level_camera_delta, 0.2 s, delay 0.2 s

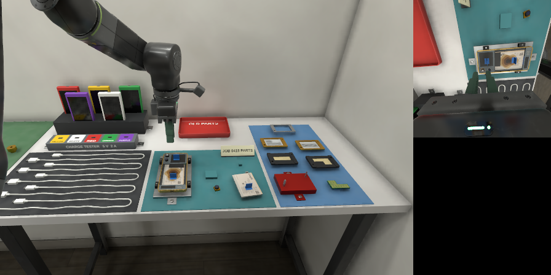R -103 378 603, 0 100 0, 6 0 -100, 17. Base. Camera 472, 0 53 85, 100 -1 0

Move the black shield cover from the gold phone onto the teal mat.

R507517491 B500500500
